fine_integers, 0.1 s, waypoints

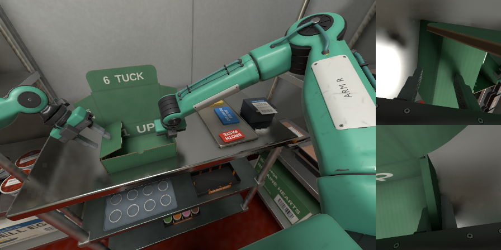R 598 -95 20, 43 0 -90, -1 -100 -1, 10. L 570 149 90, -2 -52 -85, -2 -85 52, 53. Base. Head -18 40. Camera 130 -25 466, 73 -24 -64, -31 -95 0
59755,-9469,1971,-30595,138,-6955,965,57046,14908,9005,25902,-354,-242,5256,0,0,0,-3126,6979

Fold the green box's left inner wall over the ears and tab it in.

60138,-9642,-212,-30554,274,-7206,777,57277,14926,8790,25906,-340,-276,5252,4,-22,-3,-2980,6998
